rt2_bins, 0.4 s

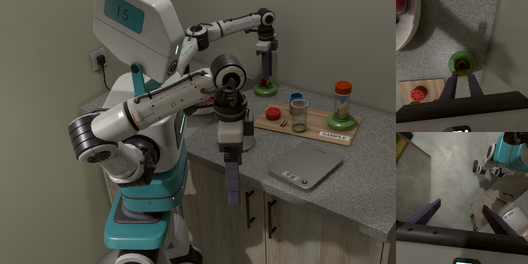R 324 -392 383, 0 0 -100, 0 100 0, 128. L 415 679 86, 2 -1 -100, 33 94 0, 29. Base. Camera 386 -1257 1076, -13 83 -54, 99 9 -10

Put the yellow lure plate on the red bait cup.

0 128 128 128 128 128 128 0 127 131 127 128 128 128 202 128 128 128
